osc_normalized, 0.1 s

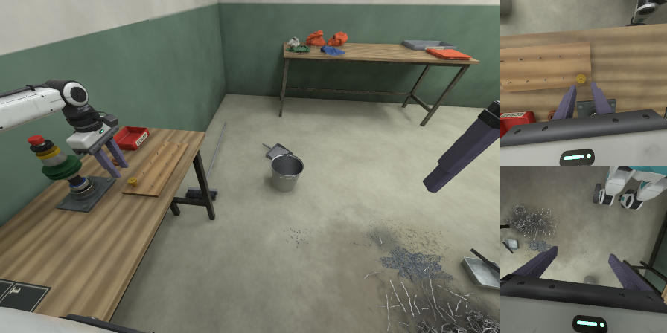R 400 -300 324, 0 0 -100, 0 100 0, 128. L 492 539 105, -1 -1 -100, -99 -16 1, 37. Base. Camera 151 17 548, 70 15 -70, 21 -98 0

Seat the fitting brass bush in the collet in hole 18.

[0.000, 0.000, 0.000, 0.000, 0.000, 0.000, -1.00, 0.009, 0.003, -0.037, 0.000, 0.000, 0.000, 0.43, 0.000, 0.000, 0.000]
